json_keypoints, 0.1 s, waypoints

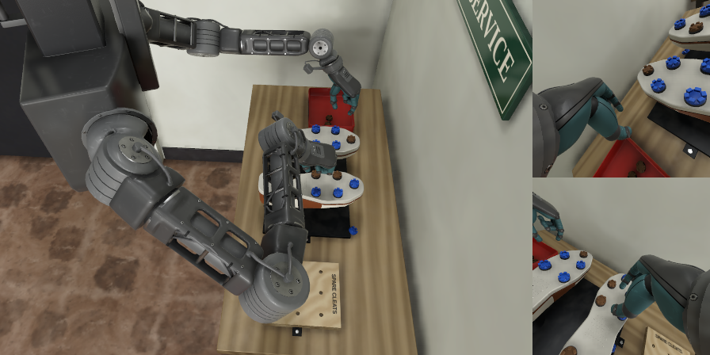R 474 -96 226, 7 21 -97, 98 -21 3, 22, tips 14 21 125, 15 72 126, 7 44 74, -10 40 66. L 657 157 163, 0 0 -100, -67 74 0, 22, tips 15 -21 124, 15 -72 126, 6 -43 74, -10 -41 66. Base. Camera 153 -757 1107, 16 60 -79, 96 -27 -1
{"right": {"points": [464.7, -121.3, 342.5, 453.2, -91.3, 225.0, 494.2, -100.2, 226.2], "thumb": [14.5, 21.0, 124.5], "index": [15.1, 72.4, 125.6], "middle": [6.7, 43.5, 74.1], "ring": [-9.9, 39.9, 65.9]}, "left": {"points": [656.7, 157.0, 282.8, 643.0, 172.7, 162.8, 670.9, 141.8, 162.8], "thumb": [15.1, -21.2, 124.4], "index": [15.3, -72.3, 125.9], "middle": [6.0, -43.3, 73.8], "ring": [-10.1, -40.6, 65.8]}, "base": [0.0, 0.0, 0.000]}

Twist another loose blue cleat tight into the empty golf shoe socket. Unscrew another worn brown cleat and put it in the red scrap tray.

{"right": {"points": [416.2, -177.9, 296.9, 404.7, -148.7, 179.2, 445.7, -158.5, 180.3], "thumb": [14.5, 20.9, 124.4], "index": [16.7, 72.7, 125.6], "middle": [6.7, 43.6, 74.3], "ring": [-9.9, 39.8, 66.1]}, "left": {"points": [649.5, 106.9, 311.1, 640.4, 126.2, 191.2, 657.9, 88.2, 191.1], "thumb": [14.8, -20.7, 124.4], "index": [15.4, -71.1, 125.8], "middle": [6.0, -43.3, 74.0], "ring": [-10.1, -40.6, 65.9]}, "base": [-0.1, 0.1, 0.000]}
